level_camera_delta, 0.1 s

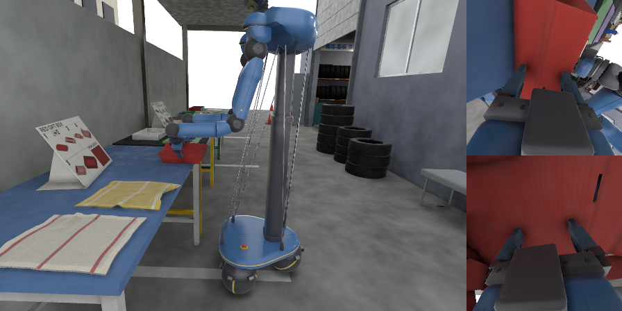R -285 417 1577, -1 100 0, -3 0 100, 94. L -292 351 1403, 3 64 77, 1 -77 64, 72. Base. Camera 1232, 1 26 97, 100 -3 0

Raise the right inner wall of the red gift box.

R503514501501498499501 L498506503491500500499 B500500500
